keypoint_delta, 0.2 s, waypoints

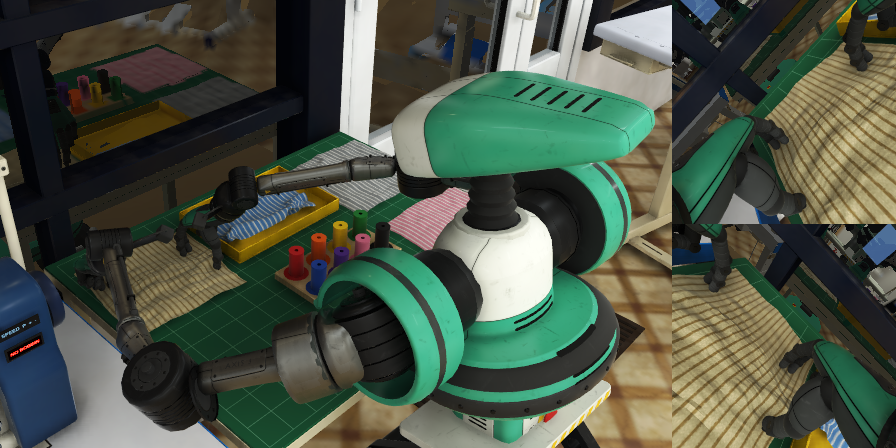R -237 949 1246, 0 100 1, -83 -1 55, 67, tips 15 6 125, 24 87 125, 6 88 125, -10 40 66, -21 39 60. L -384 949 1114, 0 100 1, 52 1 -85, 68, tips 15 -4 124, 24 -87 126, 6 -88 126, -10 -40 66, -21 -39 60. Base. Camera 1764, 2 57 82, 100 -4 0

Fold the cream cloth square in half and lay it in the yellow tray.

R500501501497500500504502495t500504500i500498500m500498500r500500500l501500500 L499502500495499509507500490t501490500i500504500m500504499r500500497l501500497 B500500500
